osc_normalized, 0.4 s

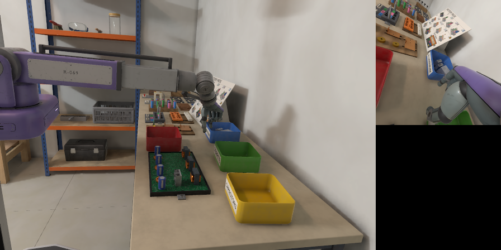R 757 -14 112, 1 0 -100, 68 73 1, 33, tips 15 12 122, 15 83 123, 7 36 87, -9 32 78, -19 32 71. Base. Camera 372 -958 417, 28 92 -28, 96 -28 6

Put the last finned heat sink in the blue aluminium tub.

[-0.356, -0.483, -0.001, 0.002, 0.003, 0.301, 0.28, 0.000, 0.000, 0.000, 0.000, 0.000, 0.000, 0.000, 0.000, 0.000, 0.000, 0.000, 0.000, 0.000, 0.000, 0.000, 0.000, 0.000, 0.000]
